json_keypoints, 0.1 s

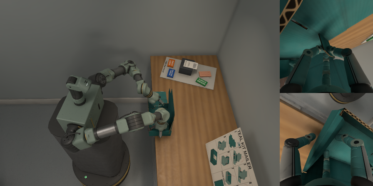R 507 95 884, 0 1 -100, -20 98 1, 59, tips 0 -41 147, 30 18 147, -31 19 147. L 489 305 906, 63 5 -77, -9 100 0, 0, tips 0 9 146, 5 -4 145, -4 -3 145. Base. Camera 509 -607 2356, -12 56 -82, 98 21 0
{"right": {"points": [506.4, 94.7, 1004.2, 514.5, 56.6, 883.9, 498.7, 134.2, 884.4], "thumb": [0.0, -41.1, 147.0], "index": [30.3, 18.2, 146.9], "middle": [-31.2, 18.7, 146.9]}, "left": {"points": [412.7, 298.6, 999.0, 487.8, 315.1, 906.4, 489.5, 295.2, 906.4], "thumb": [0.0, 8.9, 145.5], "index": [5.3, -3.8, 144.9], "middle": [-4.4, -3.4, 145.2]}, "base": [0.0, 0.0, 0.000]}

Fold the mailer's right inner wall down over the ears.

{"right": {"points": [507.6, 90.5, 996.7, 515.0, 55.6, 876.6, 500.7, 126.4, 876.9], "thumb": [0.0, -41.2, 147.0], "index": [25.3, 15.2, 146.9], "middle": [-26.2, 15.7, 146.9]}, "left": {"points": [413.9, 298.8, 997.1, 486.7, 334.7, 903.9, 491.9, 276.0, 904.0], "thumb": [0.0, -19.5, 124.8], "index": [-26.2, 15.2, 113.6], "middle": [29.4, 16.9, 111.2]}}
